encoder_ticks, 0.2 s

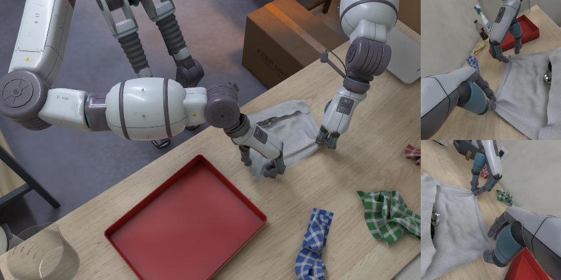R joints 97 45 -77 104 54 -60 26, 781 -106 884, 6 -9 -99, 82 57 0, 37, tips 21 29 153, 30 86 154, 5 87 155. L joints 108 41 -89 87 92 -48 -15, 826 97 893, 0 0 -100, -54 84 0, 0, tips 22 -53 153, 30 -69 155, 4 -60 154. Torso joints 429. Base. Camera 1067 -472 1790, -41 29 -87, 58 81 0
3151,2556,1168,3232,2658,1367,2348,37,21,29,153,30,86,154,5,87,155,3276,2516,1036,3040,3090,1503,1878,0,22,-53,153,30,-69,155,4,-60,154,429,0,0,2048

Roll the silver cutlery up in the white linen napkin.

3144,2555,1166,3229,2650,1373,2348,36,21,29,153,30,86,154,5,87,155,3276,2516,1036,3040,3090,1503,1878,0,26,-87,137,29,-47,145,7,-50,148,429,0,0,2048
